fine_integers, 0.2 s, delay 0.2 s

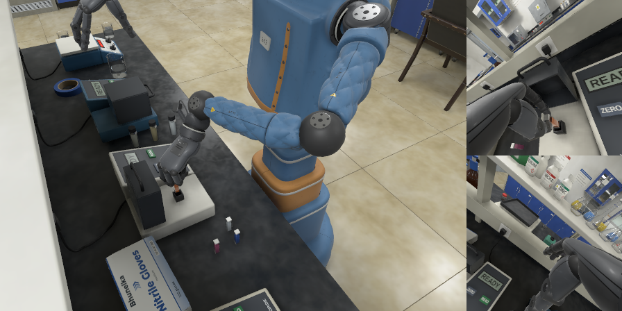R 595 -49 434, 0 0 -100, 100 0 0, 96, tips 17 -13 122, 29 106 124, 6 107 125, -18 107 121. L 551 193 124, 1 0 -100, -92 -40 -1, 0, tips 16 -35 123, 24 -57 125, 6 -45 64, -14 -42 57. Camera 714 810 800, -35 -64 -69, -88 48 0
59544,-4852,43375,-22200,-22217,40,9600,1682,-1267,12194,2905,10594,12350,560,10698,12462,-1797,10677,12109,55131,19292,12383,-26265,17143,-135,0,1603,-3471,12341,2438,-5697,12475,560,-4492,6373,-1350,-4224,5662

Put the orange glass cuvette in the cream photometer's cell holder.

59573,-4873,43360,-22206,-22212,16,9600,1682,-1267,12195,2905,10594,12350,560,10697,12462,-1797,10676,12109,55014,19398,12197,-26263,17147,-156,0,1935,-4626,12015,2341,-4535,12009,560,-4448,6399,-1339,-4228,5653
